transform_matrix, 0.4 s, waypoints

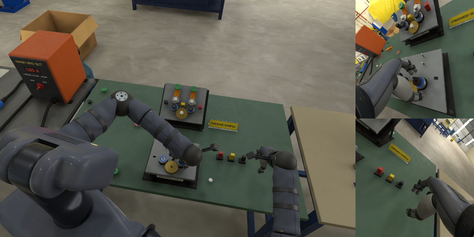R 620 -323 132, 0 0 -100, 94 34 0, 48, tips 15 15 124, 24 78 126, 6 78 125, -10 40 65, -21 39 59. L 475 -29 104, 0 0 -100, -60 -80 0, 58, tips 15 -10 124, 24 -83 125, 6 -83 125, -10 -40 66, -21 -39 60. Base. Camera 12 -259 938, 58 33 -74, 53 -85 4
right matrix: -0.343 0.939 0.003 0.620 0.939 0.343 0.002 -0.323 0.001 0.004 -1.000 0.132; gripper: 0.048; thumb: 0.015 0.015 0.124; index: 0.024 0.078 0.126; middle: 0.006 0.078 0.125; ring: -0.010 0.040 0.065; little: -0.021 0.039 0.059
left matrix: 0.799 -0.601 0.000 0.475 -0.601 -0.799 0.000 -0.029 0.000 0.000 -1.000 0.104; gripper: 0.058; thumb: 0.015 -0.010 0.124; index: 0.024 -0.083 0.125; middle: 0.006 -0.083 0.125; ring: -0.010 -0.040 0.066; little: -0.021 -0.039 0.060
base: 0.000 0.000 0.000

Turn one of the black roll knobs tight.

right matrix: -0.343 0.939 0.003 0.620 0.939 0.343 0.002 -0.323 0.001 0.003 -1.000 0.132; index: 0.023 0.079 0.125
left matrix: 0.799 -0.601 0.000 0.475 -0.601 -0.799 0.000 -0.029 0.000 0.000 -1.000 0.103; gripper: 0.045; thumb: 0.015 -0.016 0.124; index: 0.024 -0.076 0.125; middle: 0.006 -0.076 0.125; ring: -0.010 -0.041 0.066; little: -0.021 -0.040 0.060
